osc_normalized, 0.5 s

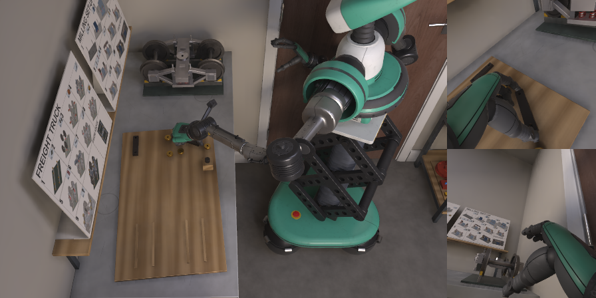R 363 -97 91, 70 69 -15, 29 -9 95, 96, tips 15 -12 123, 21 106 124, 4 106 125, -13 107 122, -28 104 102. L 482 399 23, 3 -26 -97, -99 -13 0, 58, tips 15 4 125, 15 -93 126, 6 -44 71, -10 -40 63, -21 -39 57. Base. Camera -150 1215 1299, 31 -52 -79, -87 -50 -1

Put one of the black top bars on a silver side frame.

[0.000, 0.000, 0.000, 0.000, 0.000, 0.000, -1.00, 0.000, 0.000, 0.000, 0.000, 0.000, 0.000, 0.000, 0.000, 0.000, 0.000, 0.000, 0.000, 0.000, 0.000, 0.000, 0.188, -0.202, 0.339, 0.016, -0.022, 0.125, 0.10, 0.000, 0.000, 0.000, 0.000, 0.000, 0.000, 0.000, 0.000, -0.028, 0.001, -0.003, -0.027, -0.002, 0.000, -0.014, 0.000, 0.000, 0.000]
